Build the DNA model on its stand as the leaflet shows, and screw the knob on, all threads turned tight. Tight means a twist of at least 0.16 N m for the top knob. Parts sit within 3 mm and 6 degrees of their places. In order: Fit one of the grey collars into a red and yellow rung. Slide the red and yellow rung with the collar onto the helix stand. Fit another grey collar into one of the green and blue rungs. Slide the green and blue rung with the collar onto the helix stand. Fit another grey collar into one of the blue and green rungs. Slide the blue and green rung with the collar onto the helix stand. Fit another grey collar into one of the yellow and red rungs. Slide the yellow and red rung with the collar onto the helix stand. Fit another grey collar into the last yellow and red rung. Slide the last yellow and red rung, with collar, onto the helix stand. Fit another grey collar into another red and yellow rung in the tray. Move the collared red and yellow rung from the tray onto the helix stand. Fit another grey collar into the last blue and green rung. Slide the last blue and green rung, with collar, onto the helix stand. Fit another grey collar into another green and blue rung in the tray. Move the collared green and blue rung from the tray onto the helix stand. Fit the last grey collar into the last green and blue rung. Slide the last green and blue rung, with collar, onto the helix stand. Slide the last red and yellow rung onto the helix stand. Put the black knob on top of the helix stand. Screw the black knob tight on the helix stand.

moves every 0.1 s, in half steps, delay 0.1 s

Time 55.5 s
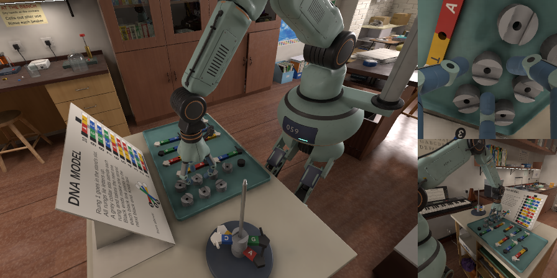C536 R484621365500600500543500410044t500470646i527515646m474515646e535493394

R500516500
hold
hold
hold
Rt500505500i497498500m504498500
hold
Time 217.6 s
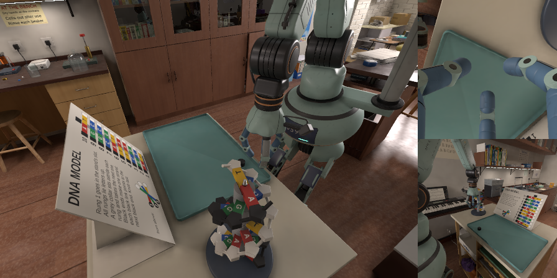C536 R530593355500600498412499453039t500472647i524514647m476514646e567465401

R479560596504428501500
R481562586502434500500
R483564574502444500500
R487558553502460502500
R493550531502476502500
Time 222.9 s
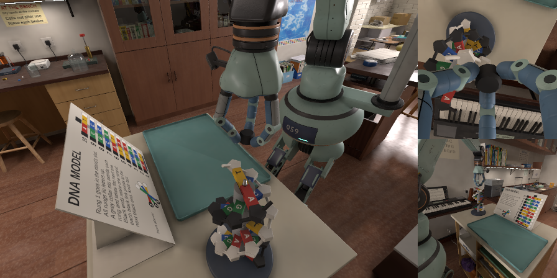C536 R514554323500600500597500526022t500482646i517510646m483510646e565471392

R489496437500440500500
R491502456498456500500
R495502473498472500500
R498500487
hold
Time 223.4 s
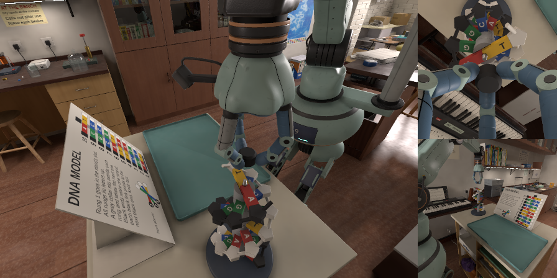C536 R512552308500600500573500569022t500482646i517510646m483510646e560481380

hold
hold
R498510500
R498522500500498500500
R496530501
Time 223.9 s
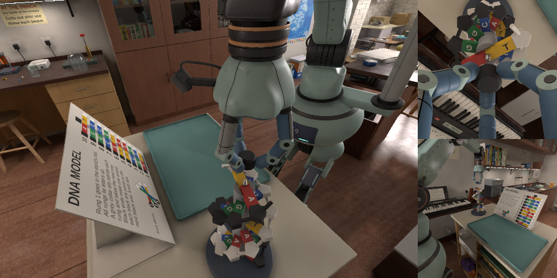C536 R512553307500600500571500570022t500482646i517510646m483510646e560482380

R496534501
R498530500
R500522498
R500514500i489492494m512495494
R500508500
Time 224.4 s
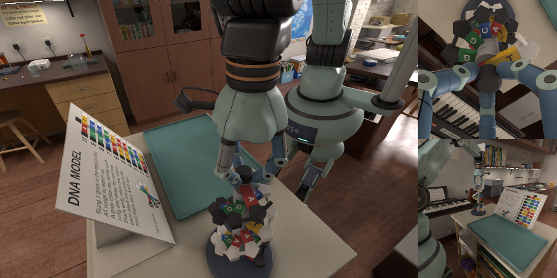C536 R511561307500600500570500571022t500482646i517510646m483510646e559483379

hold
hold
hold
R500500500500528500500i489494495m510494496
R500500502500558500500
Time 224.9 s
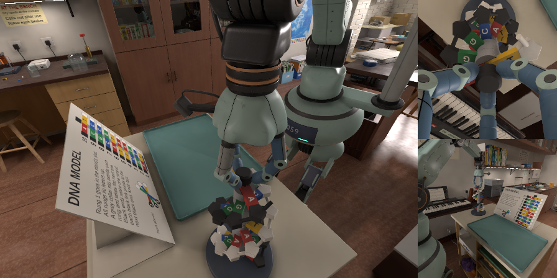C536 R511562307500600500573500569021t500482646i517509646m484510645e559483379

R500502502500580500500
R502502502500596500500
R502502502500604500500
R502504500500608500500
R502504500500606500500
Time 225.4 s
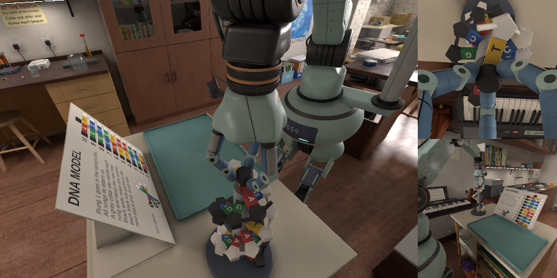C536 R512562308500600500600500491021t500482646i517509646m484510646e559483380

R502504500500608500500
R502504500500606500500t500508497m509494495
R502504500500606498500
R500504500500606498500
R500504500500606500500
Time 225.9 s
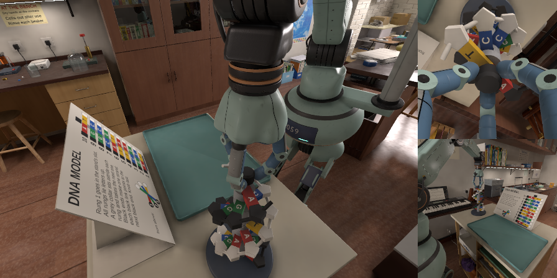C536 R512562308500600500545500410021t500482646i517509646m484509645e559482380

R500504498500606500500
R502504498500606500500i489495495m508495496
R500502498500606500500
R500500498500606500500
R502500498498608500500
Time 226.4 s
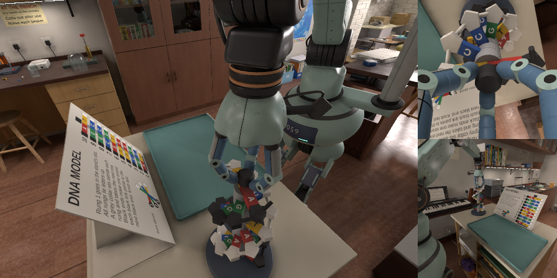C536 R512562307500600500448500415022t500482646i517509646m483509645e559483379

R502500498498606500500
R500498498500606500500
R500500498500606500500
R500500498500606500500
R498500500498608500500
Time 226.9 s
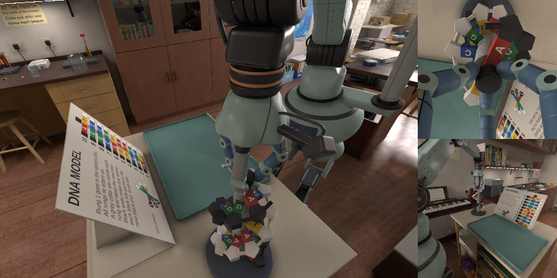C536 R513562307500600500401500489022t500482646i517510646m483510645e559483379

R498500500498606500500
R498500500500608500500
R498500500500606500500
R498500500500606500500
R498500500500606500500i490493495m510496496
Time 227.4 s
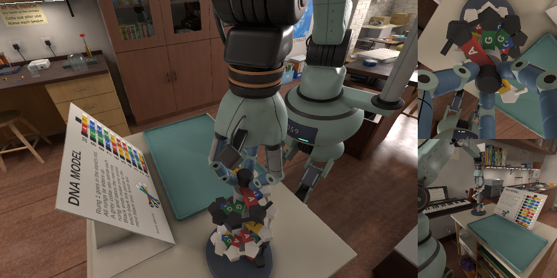C536 R512562307500600500447500585022t500482646i517510646m483509645e559483379

R498500500500602500500
R498500500500588500500
R498500500500568500500
R500500500500540500500
hold
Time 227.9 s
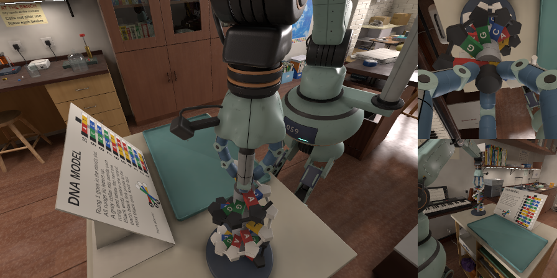C536 R512562307500600500524500597022t500482646i517510646m483510645e559483379

hold
R500500500500500500500t500506497i492495496m507496497
R500498500500496500500t500502499i497498499m502499499
R500498502500472500500t500499500i501501500m499501500
R500500502500446500500t500497500i503502500m497502500
R500500500500422500500t500496500i503502500m497502500
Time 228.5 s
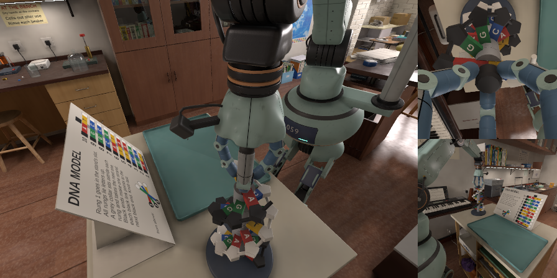C536 R512562307500600500517500599024t500481646i518510646m482510646e559483379

R500500500500402500500
R502498500500396500500t500497500
R502498500500392500500
R502498500500392500500t500498500
R500498500500394500500i501500500m499500501
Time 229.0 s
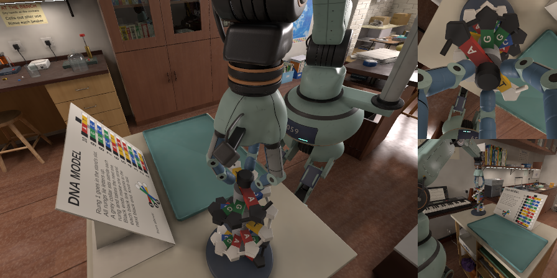C536 R512562307500600500442500581031t500477646i521512646m480512646e559483379

R500498500500394500500
R500500502500394500500
R500500502500394500500
R500500500500394500500i500501500
R500500500500394500500
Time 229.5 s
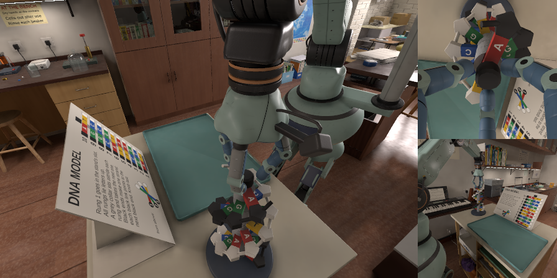C536 R512562307500600500401500483033t500475646i522512646m478512647e559483379

R500500500500394500500
R498498500500396500500
R498500500500392500500
R500500500500392500500
R500500500500394500500
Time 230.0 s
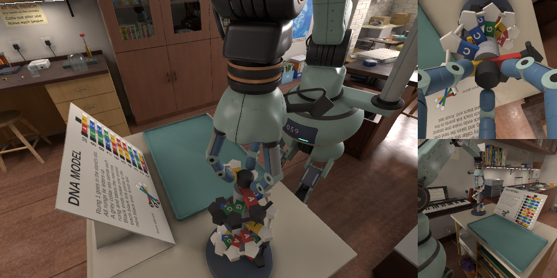C536 R512561307500600500462500407033t500475646i521513646m478512647e559483379

R500500500500394502500
R500500500500392502500
R500500500502392500500
R500500500502392500500
R500500500500396500500
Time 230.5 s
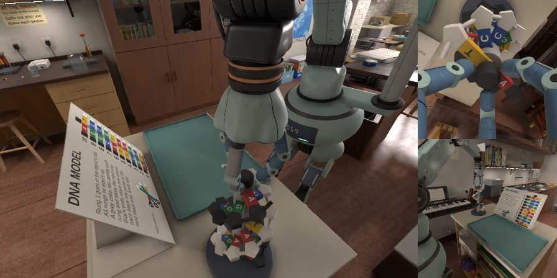C536 R512561307500600500559500419033t500475646i521513646m478512647e559483379

R500500500500394500500
R500500500500394500500
R500500500500394500500
R500500500500392500500
R500500500500398500500
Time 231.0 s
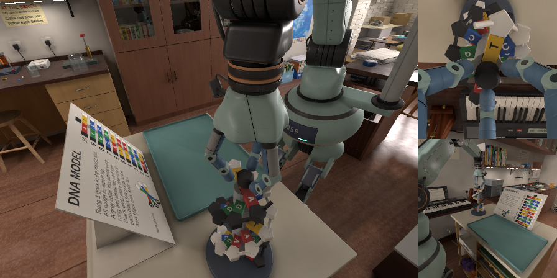C536 R512561307500600500600500507033t500475646i521513646m478512647e559483379

R500500500500410500500
R500500500500432502500
R500500500500462502500
R500500500500488500500
hold
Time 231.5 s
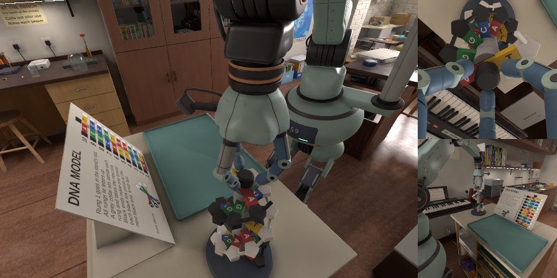C536 R512561307500600500572500569033t500475646i521513646m478512647e559483379

hold
Rt500504500i496497500m505497500
R500502500
R500504500t500504500m505497500
R500504500500504500500t500504500i496498500m501500500
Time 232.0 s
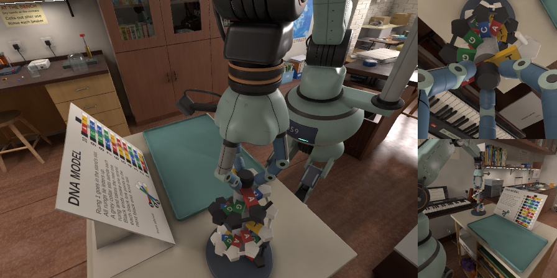C536 R512562307500600500571500571028t500478646i519511647m481511647e559483379

R500502500500526500500t500504500i499500500
R500500500500554500500t500502499i496498498m505497498
R500500500500580500500t500505497i492496496m510493495
R502500500500596500500i491496496
R502500500500606500500
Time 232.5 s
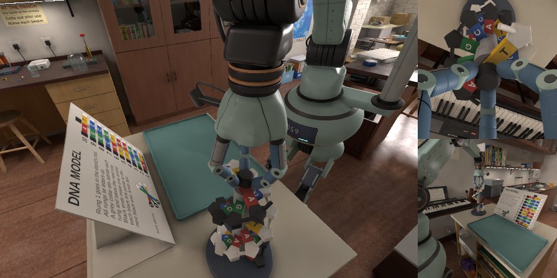C536 R512562307500600500595500531023t500480646i518509646m483511647e559483379

R500500502500608500500t500506498i490497496m509493496
R500500502500608500500t500507497i489496495m511493495
R500500500500606500500t500508497
R500500500500608500500t500507497m512493494
R500500500498608500500
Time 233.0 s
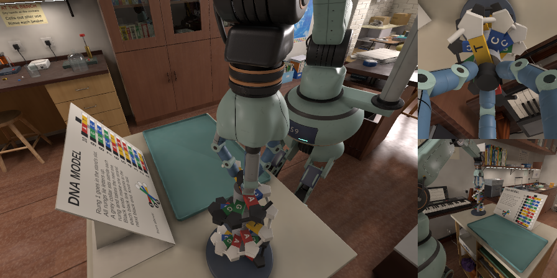C536 R512562307500600500577500436023t500480646i517509646m483510647e559483379

R500500500498608500500
R500500500500606500500
R500500500500606500500
R500500500500606500500
R500500500500606500500
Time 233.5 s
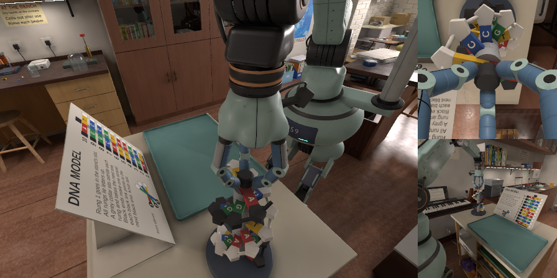C536 R512562307500600500495500400023t500481646i517509646m483510647e559483379

R500500500500606500500
R500500500498606500500
R500500500498608500500i489497495m511492494
R500500500500606500500
R500500498500604500500
